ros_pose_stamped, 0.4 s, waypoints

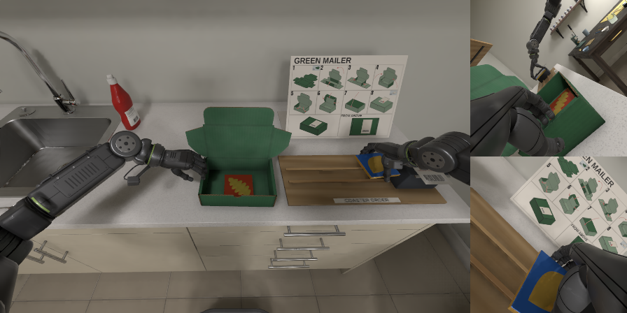R 517 -423 981, 5 0 -100, 100 8 5, 81, tips -4 -14 99, 18 86 102, 2 87 103, -12 88 101, -24 99 77. L 475 114 978, 6 -38 -92, 0 92 -38, 28, tips 12 -19 105, 18 -60 105, 3 -60 105, -10 -60 102, -23 -62 92. Base. Head 0 48. Camera 130 -1 1448, 67 0 -74, 0 -100 0
right_pose: {position: {x: 0.5167, y: -0.4226, z: 0.9808}, orientation: {x: 0.679, y: 0.733, z: 0.018, w: 0.019}}
right_gripper: {position: 0.0806}
right_thumb: {thumb_x: -0.0043, thumb_y: -0.0145, thumb_z: 0.0986}
right_index: {index_x: 0.0183, index_y: 0.0864, index_z: 0.1024}
right_middle: {middle_x: 0.0024, middle_y: 0.0872, middle_z: 0.1025}
right_ring: {ring_x: -0.0121, ring_y: 0.0876, ring_z: 0.1007}
right_little: {little_x: -0.0242, little_y: 0.0988, little_z: 0.0768}
left_pose: {position: {x: 0.4750, y: 0.1144, z: 0.9776}, orientation: {x: -0.006, y: 0.980, z: -0.195, w: 0.030}}
left_gripper: {position: 0.0282}
left_thumb: {thumb_x: 0.0124, thumb_y: -0.0189, thumb_z: 0.1047}
left_index: {index_x: 0.0181, index_y: -0.0597, index_z: 0.1048}
left_middle: {middle_x: 0.0032, middle_y: -0.0598, middle_z: 0.1053}
left_ring: {ring_x: -0.0102, ring_y: -0.0605, ring_z: 0.1021}
left_little: {little_x: -0.0230, little_y: -0.0617, little_z: 0.0918}
base: {forward: 0.0000, left: 0.0000, turn_left: 0.000}
head: {pan: 0.000, tilt: 0.832}

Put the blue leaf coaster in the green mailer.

right_pose: {position: {x: 0.5136, y: -0.4103, z: 0.9839}, orientation: {x: 0.670, y: 0.742, z: 0.018, w: 0.016}}
right_gripper: {position: 0.0738}
right_thumb: {thumb_x: -0.0041, thumb_y: 0.0001, thumb_z: 0.1033}
right_index: {index_x: 0.0177, index_y: 0.0796, index_z: 0.1038}
right_middle: {middle_x: 0.0022, middle_y: 0.0815, middle_z: 0.1030}
right_ring: {ring_x: -0.0118, ring_y: 0.0817, ring_z: 0.1018}
right_little: {little_x: -0.0240, little_y: 0.0988, little_z: 0.0769}
left_pose: {position: {x: 0.4751, y: 0.1142, z: 0.9731}, orientation: {x: -0.006, y: 0.981, z: -0.191, w: 0.028}}
left_gripper: {position: 0.0274}
left_index: {index_x: 0.0171, index_y: -0.0587, index_z: 0.1058}
left_middle: {middle_x: 0.0035, middle_y: -0.0587, middle_z: 0.1053}
left_ring: {ring_x: -0.0102, ring_y: -0.0604, ring_z: 0.1021}
left_little: {little_x: -0.0230, little_y: -0.0623, little_z: 0.0918}
base: {forward: 0.0000, left: -0.0001, turn_left: 0.000}
